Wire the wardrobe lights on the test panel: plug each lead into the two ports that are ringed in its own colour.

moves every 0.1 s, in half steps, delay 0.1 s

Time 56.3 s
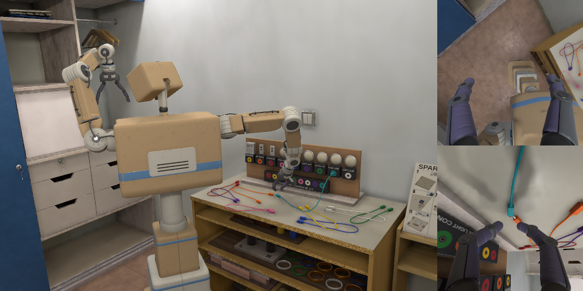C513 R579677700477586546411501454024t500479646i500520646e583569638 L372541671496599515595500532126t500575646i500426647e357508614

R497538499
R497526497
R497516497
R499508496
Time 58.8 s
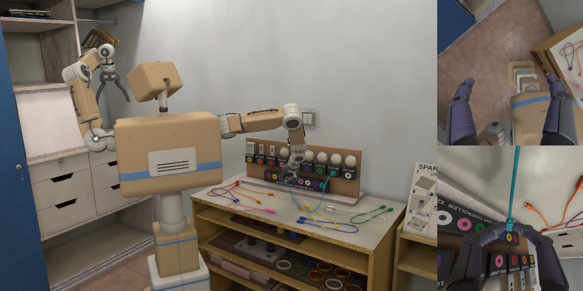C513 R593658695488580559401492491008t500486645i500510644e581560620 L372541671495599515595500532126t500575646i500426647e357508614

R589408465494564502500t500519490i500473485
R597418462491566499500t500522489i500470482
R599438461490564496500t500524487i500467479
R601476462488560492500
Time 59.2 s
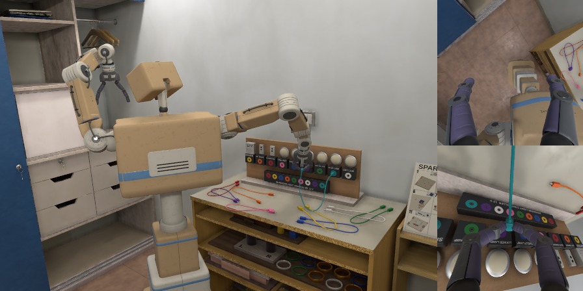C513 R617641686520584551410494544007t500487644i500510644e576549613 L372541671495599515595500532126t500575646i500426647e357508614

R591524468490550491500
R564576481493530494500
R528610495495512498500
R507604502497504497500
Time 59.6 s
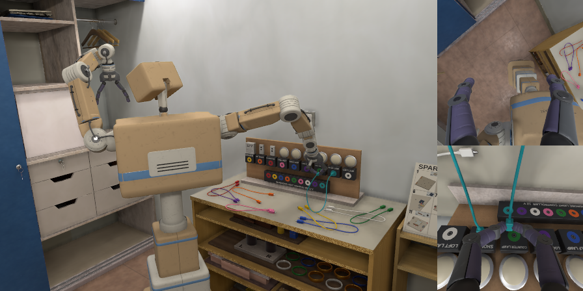C513 R629655683531585542420499560007t500487644i500510644e580557621 L373541671496599515595500532126t500575646i500426647e357508614

R498578501
R495546498499500498500
R495524498
R497512497t500521489i500470482
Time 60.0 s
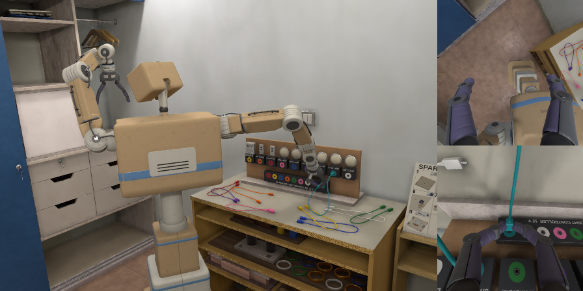C513 R629667683532585542421500561007t500487644i500510644e582565625 L372541671496599515595500532126t500575646i500426647e357508614

R497506499t500515493i500478489
Rt500509496i500486494
R499498498500502500500
hold
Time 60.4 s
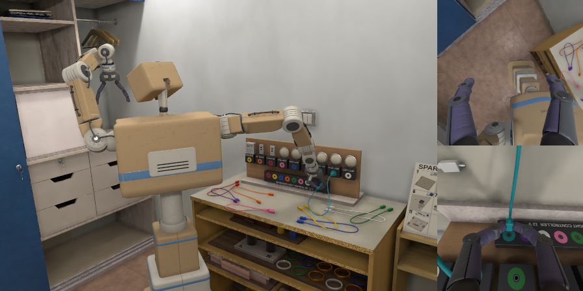C513 R629669684532585541421500561008t500486645i500510645e583566625 L373541671495599515595500532126t500575646i500426647e357508614

hold
R506496509502498499500
R513496516
R514496518502498499500
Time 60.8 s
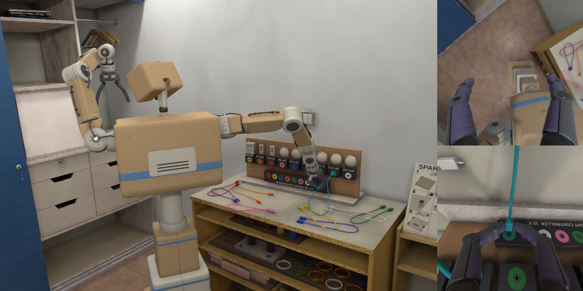C513 R630669685532585542421500561008t500486645i500510645e583567627 L372541671496599515595500532126t500575646i500426647e357508614

R510496513
R507496508
R505496507
R505496507
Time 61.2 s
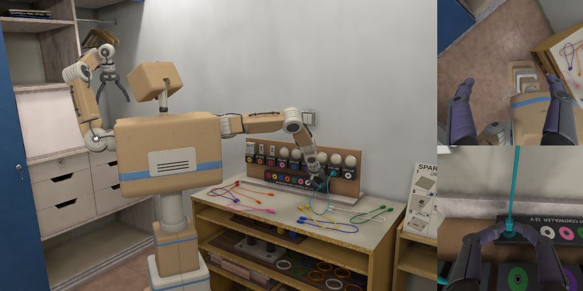C513 R633669688532585542420500560008t500486645i500510645e583568629 L373541671496599515595500532126t500575646i500426647e357508614

R505496507
R504496505t500512495i500484492
R505496507t500514494i500480490
R507498508t500517492i500476487
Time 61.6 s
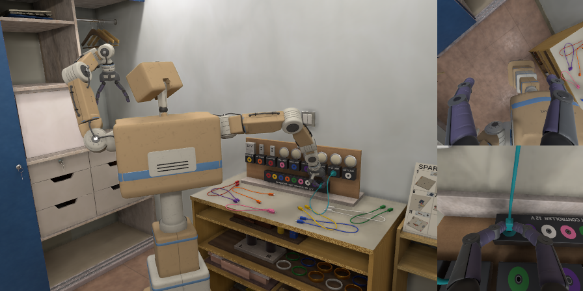C513 R633668689532585542420500561007t500486645i500510645e583569631 L372541671496599515595500532126t500575646i500426647e357508614

R507498508t500519491i500473485
R509498512t500522489i500470482
R510498513t500524487i500468480
R509498512
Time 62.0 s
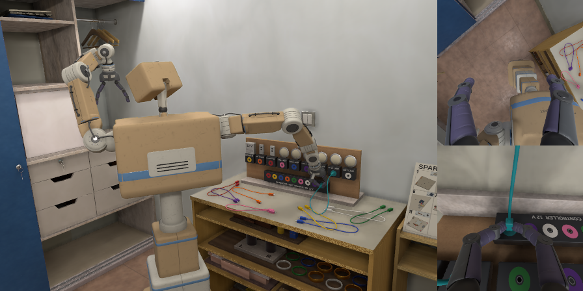C513 R634669690532585542420500561006t500487644i500510644e583569632 L372541671496599515595499532126t500575646i500426647e357508614

hold
R506498509t500523488i500467480
hold
Rt500518492i500474486
R501498504t500506497i500490496
R500498500t500499500i500501500
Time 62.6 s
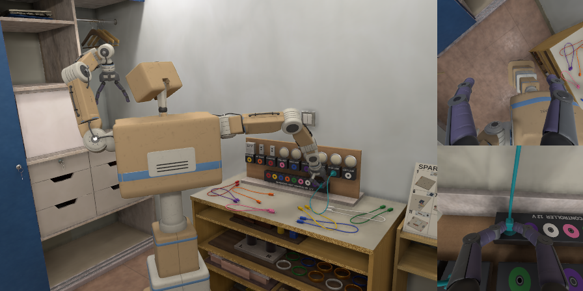C513 R634669690532585542420500561007t500487644i500510644e583569632 L372541671496599515595499532126t500575646i500426647e357508614

R499498498t500497500i500503500
Rt500497500i500503500
R496496495
R492494490
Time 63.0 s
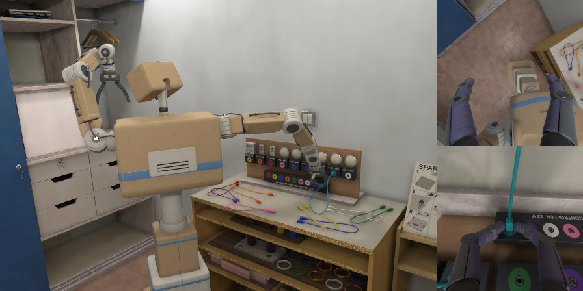C513 R634669690532585543420500560014t500483645i500513644e583569632 L373541671495599515595500532126t500575646i500426647e357508614

R486478480500502500500i500502500
R478458472501502502500i500503501e493470462
R477432470499502503500t500498501i500504501e488458449
R481416475499506503500t500497501i500504501e484448455
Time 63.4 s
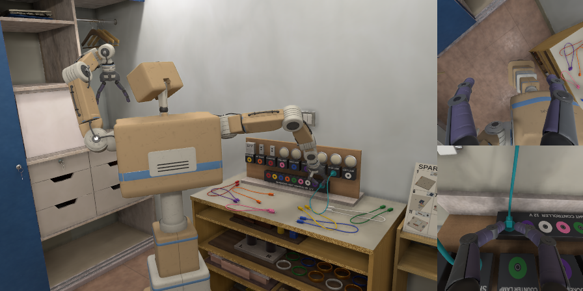C513 R631661686532585542421499562017t500483645i500516645e582563624 L372541671495599515595500532126t500575646i500426647e357508614

R487406484504526511500i500504501e483446468
R490406491510544520500t500498501i500503501e483450479
R488424485508548520500e485460484
R483448479503540518500e489474487
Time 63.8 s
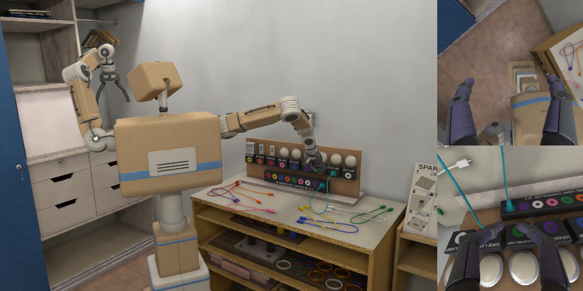C513 R628643683533587537441489580023t500480646i500519646e578552617 L372541671495599515595500532126t500575646i500426647e357507614

R483472479501530514500e493484492
R484490481500520511500
R490496487500510504500
hold
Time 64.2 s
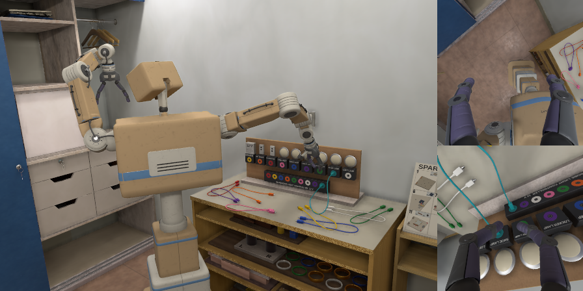C513 R625640679532589532455485588024t500479646i500520646e577549616 L373541671495599515595500532126t500575646i500426647e357507614

hold
hold
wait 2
B504502500
B512506500
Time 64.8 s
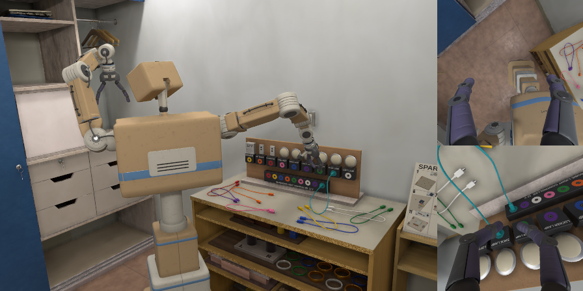C513 R625640679532589532455485588024t500479646i500520646e576549616 L372541671495599515595500532126t500575646i500426647e356507615

B521511500
B529515500
B536518500
B541521500
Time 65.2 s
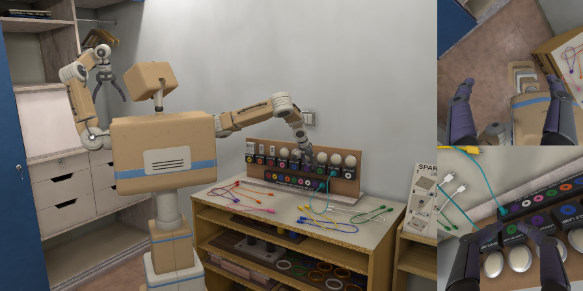C513 R615640688532589532455485588024t500479646i500520646e567549625 L362541680496599515595499532126t500575646i500426647e347507624

B545523500
B548524500
B548524500
B547524500
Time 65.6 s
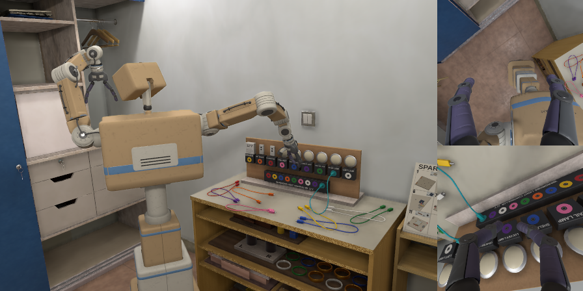C513 R599640704532589532455485588024t500479646i500520646e551549641 L347541696496599515595500532126t500575646i500426647e331507640

B545523500
B540520501
B534517501
B529514500
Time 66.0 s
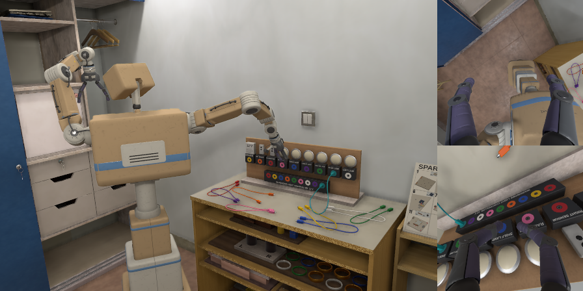C513 R585640719532589532455485588024t500479646i500520646e537549655 L332541710496599515595500532126t500575646i500426647e317507653

B520510500
B512506500
R499498496 L500498494
hold
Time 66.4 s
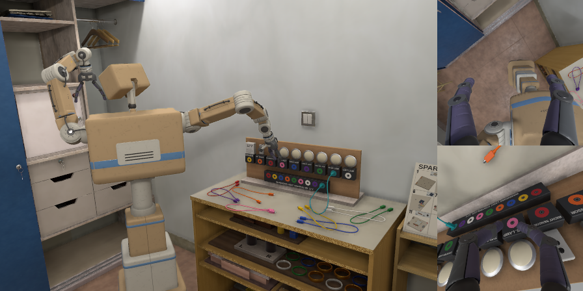C513 R580640723532589532455485588024t500479646i500520646e532549659 L328541715496599515595500532126t500575646i500426647e313507657

hold
hold
hold
hold
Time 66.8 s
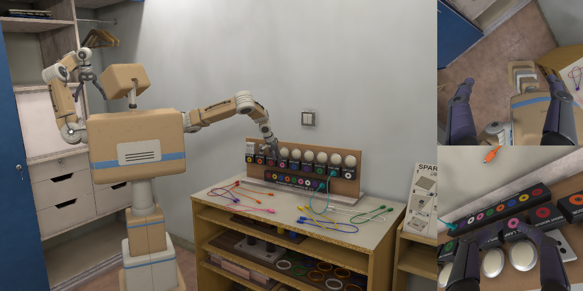C513 R581640723532589532455485588024t500479646i500520646e532549660 L328541715495599515595500532126t500575646i500426647e312507658

hold
hold
R490518485497508503500
R477542475492520507500
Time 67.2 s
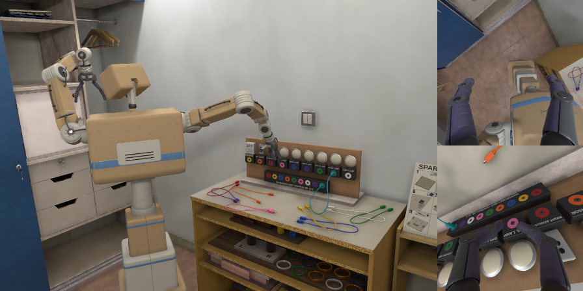C513 R580642722532590530457486589024t500479646i500520646e533550660 L328541714495599515595500532126t500575646i500426647e312507658

R471556471490538513500
R470560467488554518500
R472560468488564520500
R472564468490572519500
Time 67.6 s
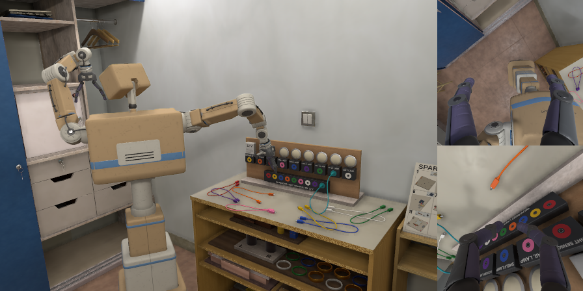C513 R574655715528595511493490599024t500479646i500520646e536555667 L328541715496599515595500532126t500575646i500426647e312507658

R472566468490572513500
R475568469488568509500
R483556479491546504500
R489544487494526500500
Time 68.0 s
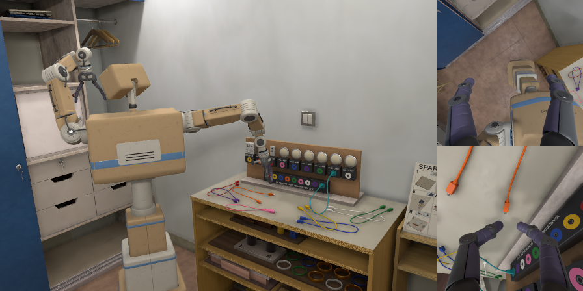C513 R569669709522597492539498592024t500479646i500520646e539563677 L328541715496599515595500532126t500575646i500426647e312507658

R493528494496512500500
R497514497498504501500
R499506496500502500500
R499502498
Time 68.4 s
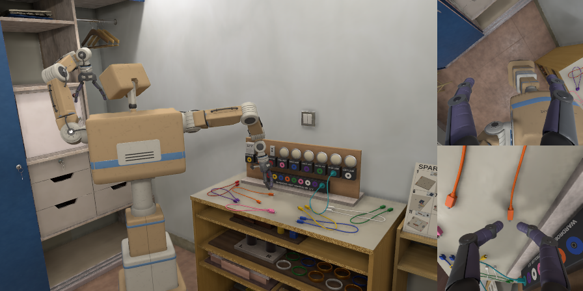C513 R568674708522597489544500590024t500479646i500520646e539566681 L328541715496599515595500532126t500575646i500426647e312507658

R499500498
hold
hold
R499518498
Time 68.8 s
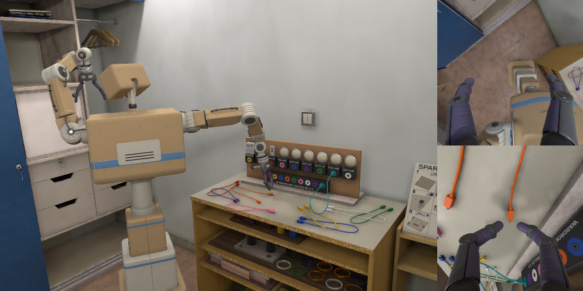C513 R569675708522597489544500590024t500479646i500520646e539566682 L328541715495599515595500532126t500575646i500426647e312507658

R499538498500502500500
R499538498
R499526498
R499516498
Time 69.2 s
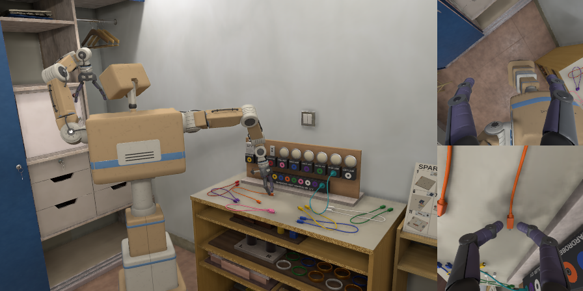C513 R569683708522597489545500589024t500479646i500520646e539570687 L328541715495599515595500532126t500575646i500426647e312507658

R497510499
hold
hold
Rt500505500i500496500
hold
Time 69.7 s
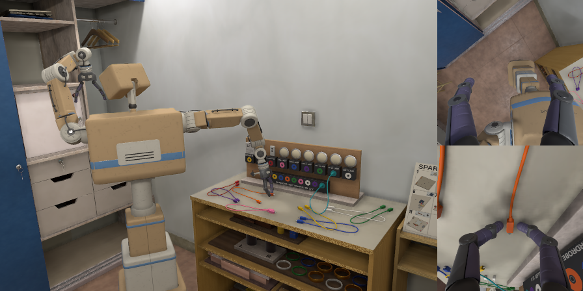C513 R569684708522597489545500589023t500480646i500520646e539571688 L328541714496599515595500532126t500575646i500426647e312507658

Ri500496500
Rt500505500i500496500
Rt500505500i500496500
Rt500505500i500496500
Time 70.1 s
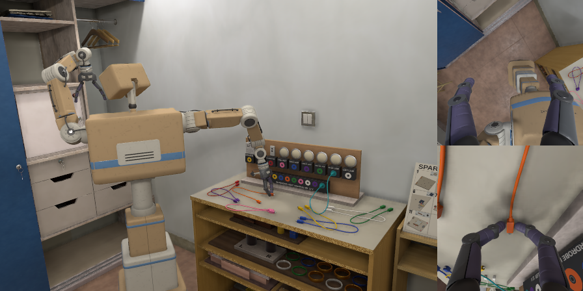C513 R569684708522597489545500589013t500485646i500515646e539571688 L328541715495599515595500532126t500575646i500426647e312507658

Rt500505500i500496500
Rt500506498i500492497
Rt500516492i500478489
Rt500524485i500465478
Rt500525485i500463476
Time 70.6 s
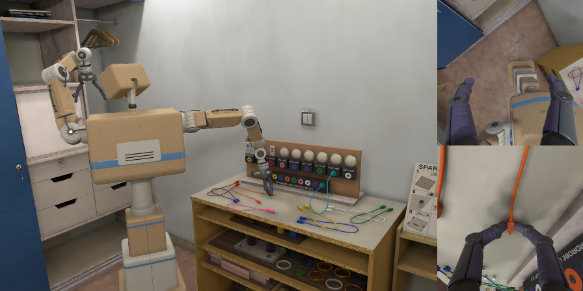C513 R569684709522597489545500589007t500489645i500513646e539571688 L328541715495599515595500532126t500575646i500426647e313507658

Rt500523487i500465479
Rt500516492i500473486
Rt500510496i500482492
hold
hold
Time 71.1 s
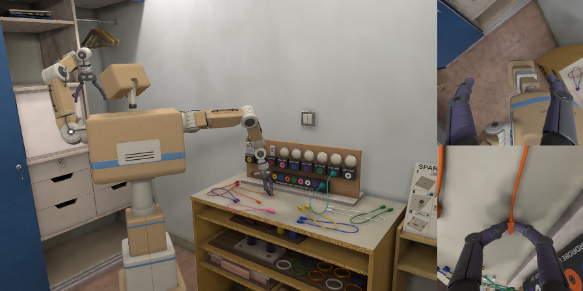C513 R569684709522597489545500589007t500489645i500513646e539571688 L328541715495599515595500532126t500575646i500426647e312507658

R499484496503496503500
R499470496507490506500
R503456497510474509500e501476448
R507448497513456512500
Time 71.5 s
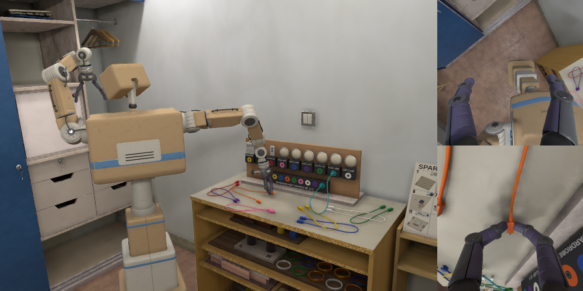C513 R569679709519598495536498593008t500488646i500512646e539567681 L328541715495599515595500532126t500575646i500426647e312507658

R516448498513438510500t500513494i500480491
R527454502509424505500t500516492i500476488
R535462506504414499500t500519491i500473486
R541468505500408494500t500521489i500469483
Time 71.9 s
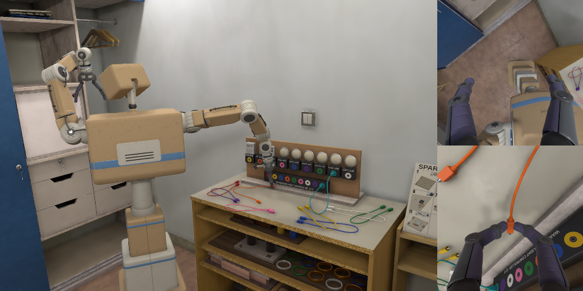C513 R574670710513599509483493598007t500489645i500512646e538560675 L328541714495599515595500532126t500575646i500426647e312507658

R546476508497408488500t500523487i500466479
R548482511499412486500t500525485i500463476
R543492515501430487500t500525486
R533500517502454488500
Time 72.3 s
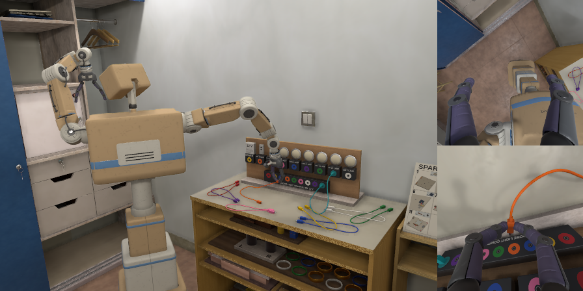C513 R584667713513598516429498571006t500489645i500512646e538559679 L328541715495599515595500532126t500575646i500426647e312507658

R521504515502474493500t500522488i500466479
R511504511t500516492i500473486
R504502505501498497500t500510496i500482492
R503500501
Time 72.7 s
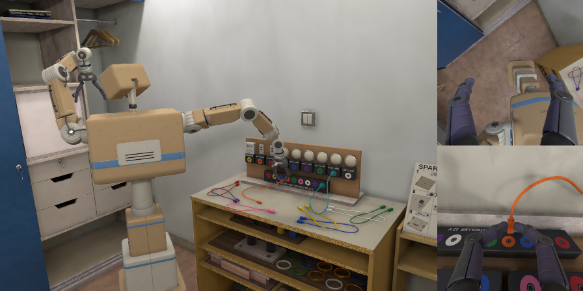C513 R587668716514597519421500562007t500489645i500512646e538562682 L328541715495599515595500532126t500575646i500426647e312507658

Rt500511495
Rt500512495
hold
hold
R507496506500498500500
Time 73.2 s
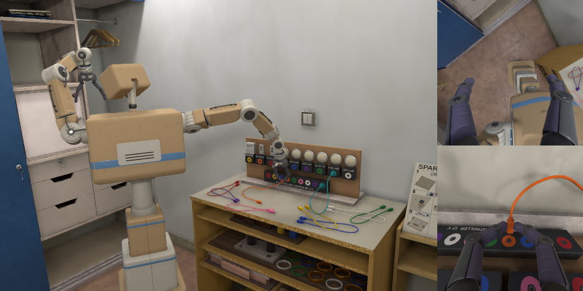C513 R588668716515597519421500562008t500488646i500512646e538562682 L328541715495599515595500532126t500575646i500426647e312507658

R514496514499498503500
R514496514
R508496510
R507496506
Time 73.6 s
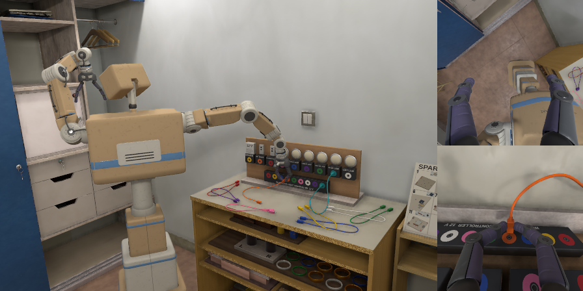C513 R590668719513597518421500561008t500488646i500512646e538565686 L328541715495599515595500532126t500575646i500426647e312507658

R505496507
R505496507
R504496505
R504496505
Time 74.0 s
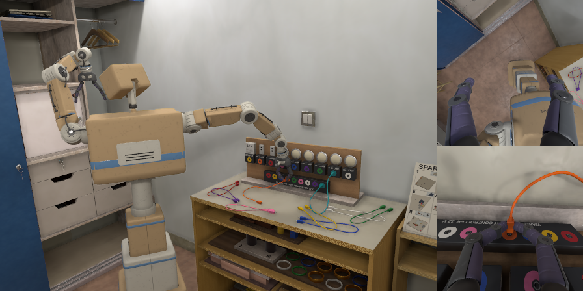C513 R592668721513597518421500561008t500488646i500512646e538566688 L328541714496599515595500532126t500575646i500426647e312507658

R504498505t500515493i500478489
R505498507t500517492i500474487
R506498509t500520490i500471484
R509498512t500522488i500468481
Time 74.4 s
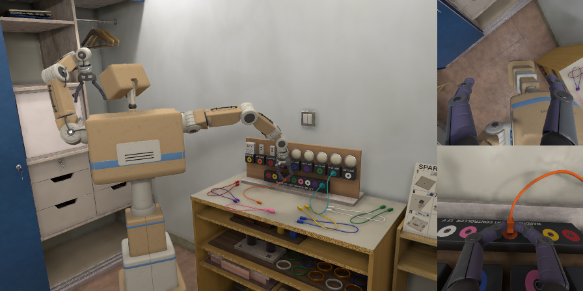C513 R592668721513598518421500561007t500489646i500512646e538567689 L328541714496599515595500532126t500575646i500426647e312507658

R510498513t500524486i500465478
R508498514t500525486i500463477
Ri500463476
hold
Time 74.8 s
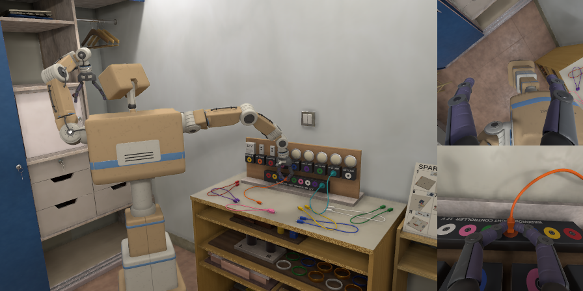C513 R593668722513598517421500561006t500490645i500512646e538568690 L328541714496599515595500532126t500575646i500426647e313507658

hold
R506498510
R507498512
hold
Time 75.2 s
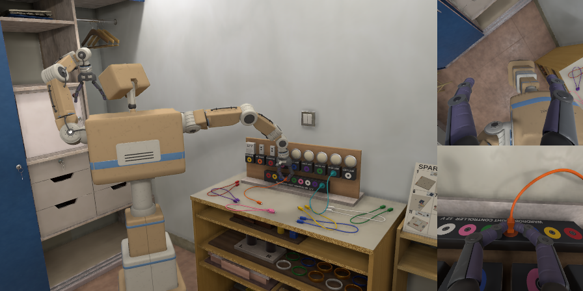C513 R593668722513598517421500561006t500490645i500512646e538569691 L328541714496599515595499532126t500575646i500426647e313507658

L500498500
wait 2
R502498506t500513494i500480491
R498498501t500501500i500499500
R498498501t500498500i500502500
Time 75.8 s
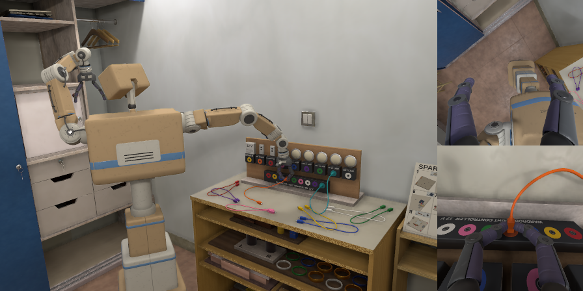C513 R593668722513598518421500561007t500489645i500513646e538568690 L328541714496599515595499532126t500575646i500426647e313507658

R497498499t500496500i500504500
R495498498t500493500i500506500
R493494492t500492500i500506500
R485476478501508502500i500504500
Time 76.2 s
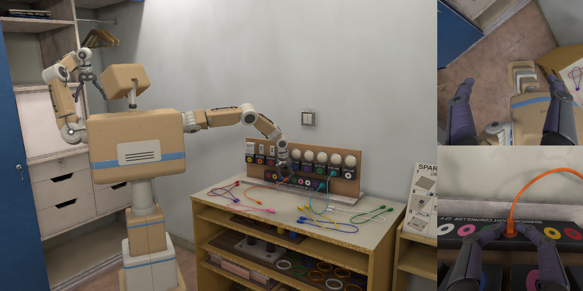C513 R593669722514597518421500561020t500482646i500518646e538567689 L328541715495599515595500532126t500575646i500426647e312507658

R473460465501520504500t500498500
R461454455501544508500
R450460449501566513500
R444478447499580513500
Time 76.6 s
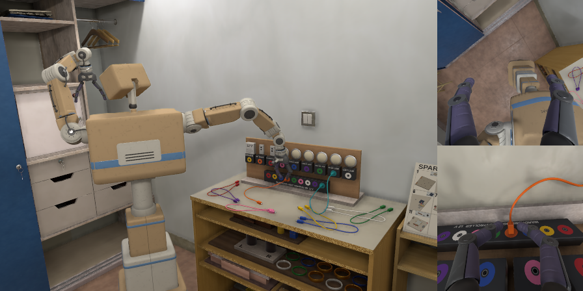C513 R585661713514598515443496582024t500480646i500520646e537557678 L328541714495599515595500532126t500575646i500426647e312507658

R442496446496586512500
R439504445495588509500i500500501
R439506445494586507500
R438508443493586505500
